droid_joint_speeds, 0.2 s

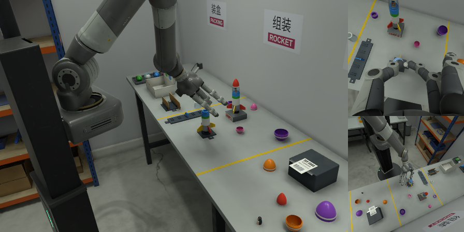R joints 43 40 47 137 59 -43 42, 572 -30 179, 57 -12 -82, -12 -99 6, 9, tips 0 -18 175, 30 105 172, 0 14 178, -30 101 174. Torso joints 870. Camera -237 -929 742, 51 73 -46, 78 -61 -10

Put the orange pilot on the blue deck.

[-0.18, 0.22, -0.05, -0.14, -0.13, -0.04, -0.07, 1.00, 0.000, 0.000, 0.000, 0.000, 0.000, 0.000, 0.000, 0.000, 0.000, 0.000, 0.000, 0.000, 0.000]
